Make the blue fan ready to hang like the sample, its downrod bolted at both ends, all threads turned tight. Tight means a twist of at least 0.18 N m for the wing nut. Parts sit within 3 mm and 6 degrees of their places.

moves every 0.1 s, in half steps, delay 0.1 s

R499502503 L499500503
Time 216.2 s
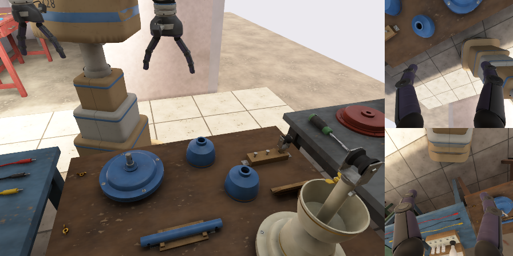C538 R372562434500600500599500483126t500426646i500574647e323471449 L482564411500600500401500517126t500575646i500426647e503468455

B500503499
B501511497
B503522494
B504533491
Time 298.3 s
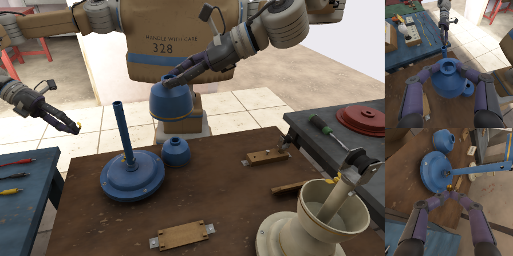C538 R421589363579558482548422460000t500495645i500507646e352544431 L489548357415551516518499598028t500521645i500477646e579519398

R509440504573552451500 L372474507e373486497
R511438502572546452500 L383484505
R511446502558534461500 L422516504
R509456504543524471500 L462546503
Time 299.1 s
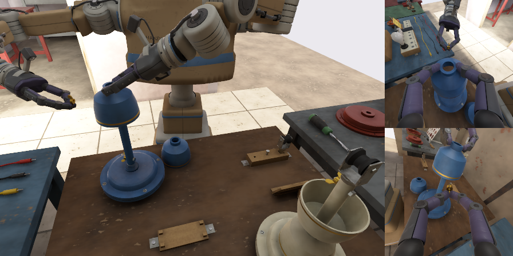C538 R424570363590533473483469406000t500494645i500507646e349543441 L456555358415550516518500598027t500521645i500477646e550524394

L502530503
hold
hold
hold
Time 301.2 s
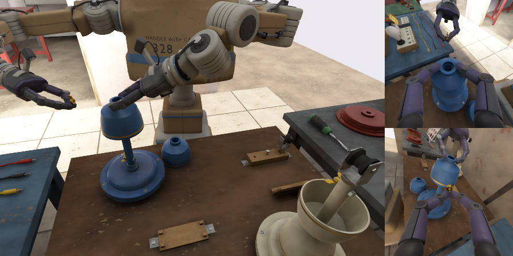C538 R424570363591533473483469406000t500494646i500507646e349543440 L458563358415550516519500598027t500521645i500477646e553530393

L499520503
L502530503
L502536503
L502546503
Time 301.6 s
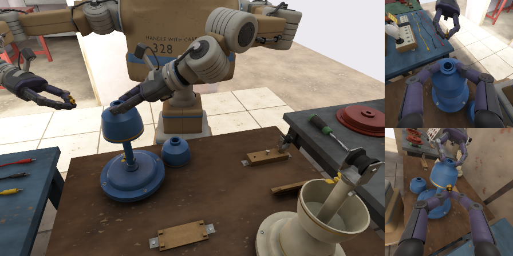C538 R424570363591533473483469406000t500494646i500507646e349543440 L458567358415550516519500598027t500521645i500477646e553533393

L500550504
L501556502
L501560502
L501560502
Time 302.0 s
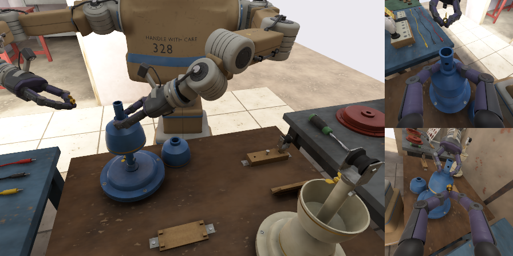C538 R424570363591533473483469406000t500494646i500507646e349543440 L458576358415550516519500598027t500521645i500477646e553539392

L501560502
L501558502
L502554503
L502546503
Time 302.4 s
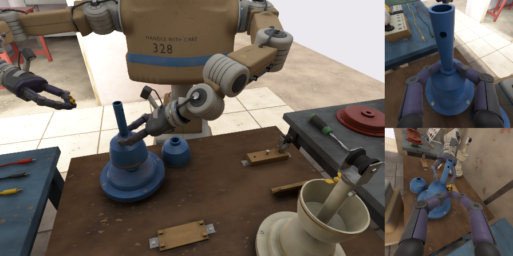C538 R424570363591533473483469406000t500494646i500507646e349543440 L458590358415550516519500598028t500521645i500477646e551546393

L501540502498498501500
L501532502t500478491i500535483
L501522502500500500500
L499512503
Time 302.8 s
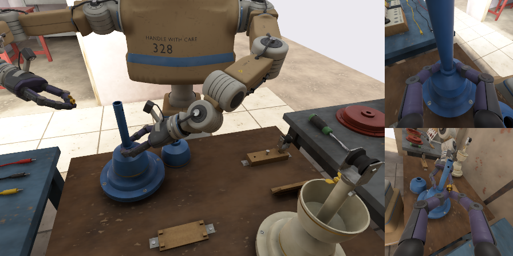C538 R424570363591533473483469406000t500494646i500507646e349543440 L458599358415550516518501598028t500521645i500477646e550551394

hold
hold
hold
hold
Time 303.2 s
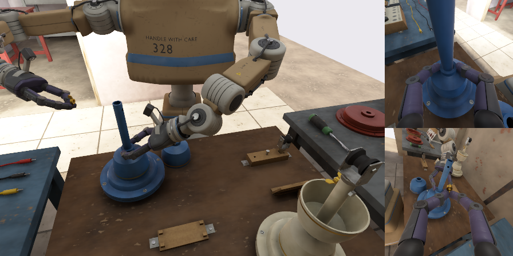C538 R424570363591533473483469406000t500494646i500507646e349543440 L457600358415550516519500598028t500521645i500477646e549552394

hold
hold
L503500501t500489496i500519493
L506498501t500501500i500501500
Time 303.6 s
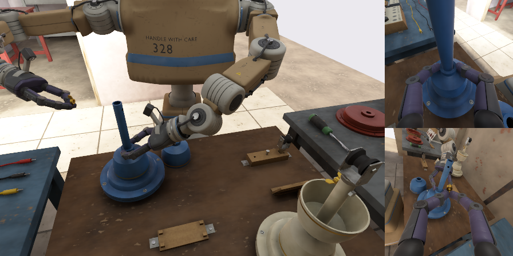C538 R424570363591533473483469406000t500494646i500507646e349543440 L457600358415550516519500598028t500521645i500477646e549552394

L518492498t500502500i500498500
L531484497t500504500i500496500
L544478498t500511500i500490500e551484494
L550478508t500518500i500484500
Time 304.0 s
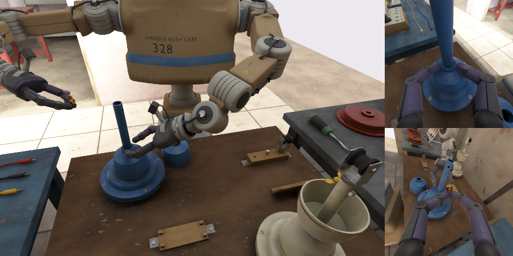C538 R424570363591533473483469406000t500494646i500507646e349543440 L462597358415550516518501598034t500525646i500473646e553551394

L557482542
R502500503 L562488579499500503500t500509500
L559498605499492510500e638558543
L550508610499482522500e633578568
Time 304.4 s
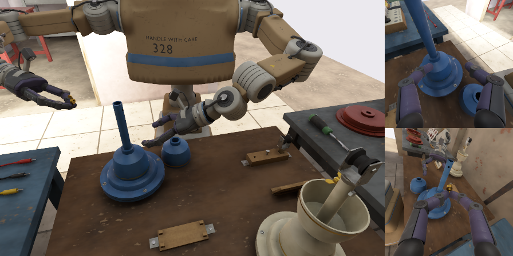C538 R424570363591533473484469406000t500494646i500507646e349543441 L474594369414549514517502599065t500541646i500459646e573553395

L551520600500472533500
L555534584500466540500
L560554550501464542500
L565570521501466542500
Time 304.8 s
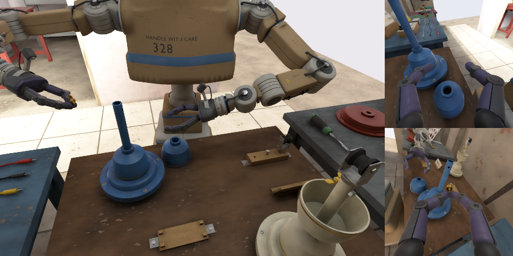C538 R424570363591533473484469406000t500494646i500507646e349543441 L485598387404527493494503600066t500542646i500459646e600572415

L556568498499472536500
L539556487499480524500
L521536489499490513500
hold
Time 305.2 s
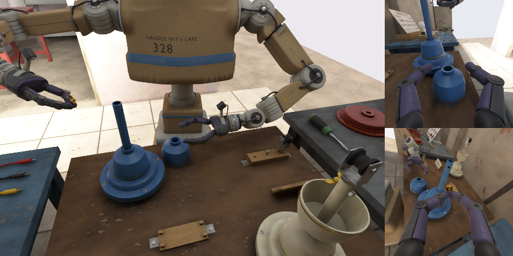C538 R424570363591533473483469406000t500494646i500507646e349543440 L495610386403506476476500597066t500542646i500459646e606585434

hold
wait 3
L498502501
hold
L498502501
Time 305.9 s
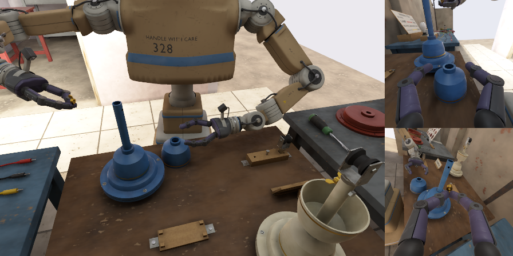C538 R424570363591533473484469406000t500494646i500507646e349543440 L496611386403505476476500597066t500542646i500459646e606586435

hold
hold
L490510499t500495500i500505500
L476520496
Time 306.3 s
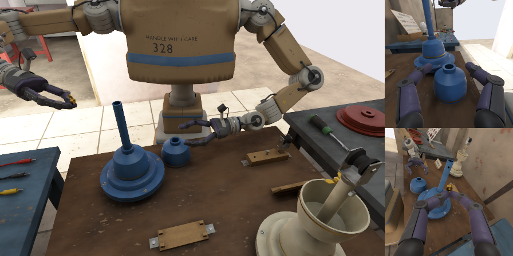C538 R424570363591533473483469406000t500494646i500507646e349543440 L495611386403505476476500597066t500542646i500459646e606586435

L472524497502498499500t500495500i500505500
L475522497t500495500i500505500
L482516497t500495500i500505500
L489512498t500495500i500505500
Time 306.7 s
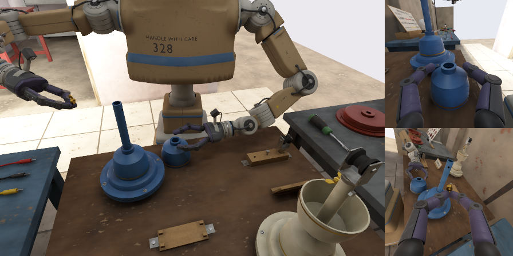C538 R424570363591533473483469406000t500494646i500507646e349543440 L489615384403506475475500597054t500535646i500465646e600590434

Lt500495500i500505500
Lt500495500i500505500
Lt500495500i500505500
Lt500495500i500505500
